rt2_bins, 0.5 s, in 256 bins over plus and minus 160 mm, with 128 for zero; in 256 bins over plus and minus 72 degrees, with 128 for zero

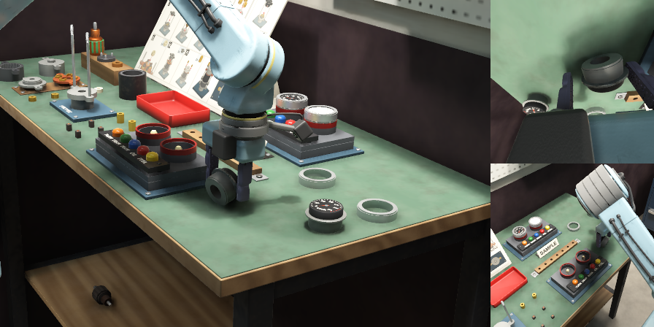R 496 -240 34, -2 0 -100, -4 100 0, 70. Camera -102 -1145 496, 52 78 -36, 84 -55 3

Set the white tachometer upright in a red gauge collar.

0 129 128 130 126 158 127 8
